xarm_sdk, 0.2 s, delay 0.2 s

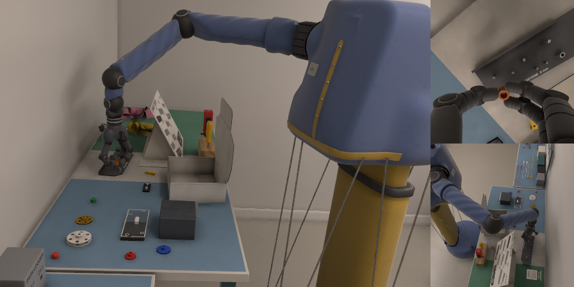R 771 -447 40, -4 -2 -100, -78 -63 4, 8, tips 0 -17 158, 15 14 160, -15 14 160. Camera 839 1090 666, -29 -90 -32, -96 28 8
arm.set_servo_cartesian([770.8, -447.2, 40.1, 177.5, 0.3, -50.9])
arm.set_gripper_position(45)
arm.move_thumb(0.0, -16.9, 158.4)
arm.move_index(15.2, 13.6, 159.9)
arm.move_middle(-15.2, 13.7, 160.0)

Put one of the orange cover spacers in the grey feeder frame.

arm.set_servo_cartesian([758.2, -451.3, 31.8, 177.5, 0.3, -50.9])
arm.set_gripper_position(0)
arm.move_thumb(0.0, -14.6, 157.4)
arm.move_index(15.2, 11.4, 159.0)
arm.move_middle(-15.2, 11.8, 159.1)
